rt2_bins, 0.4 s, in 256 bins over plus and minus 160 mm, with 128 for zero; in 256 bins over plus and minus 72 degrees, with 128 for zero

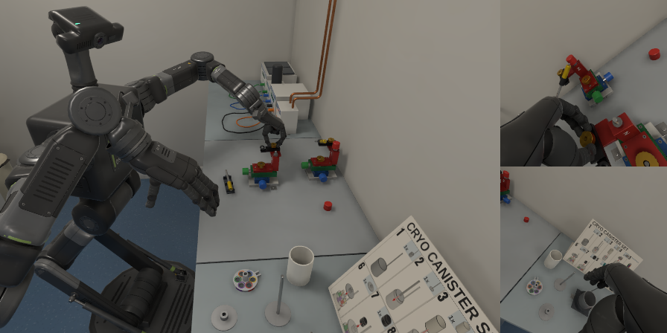R 382 -307 358, 0 0 -100, 98 20 0, 96, tips 15 -12 123, 21 106 124, 4 106 125, -13 107 122, -28 104 102. L 499 328 134, -1 1 -100, -95 -30 1, 17, tips 17 -33 124, 24 -65 125, 6 -65 125, -10 -40 61, -21 -40 55. Base. Camera 578 -716 746, -13 81 -57, 99 17 2

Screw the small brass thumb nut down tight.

0 128 128 128 128 128 128 0 128 128 128 128 128 128 128 128 128 128 128 128 128 128 128 128 129 128 128 128 65 249 128 128 128 128 128 128 128 128 128 128 127 126 127 128 126 128 128 128
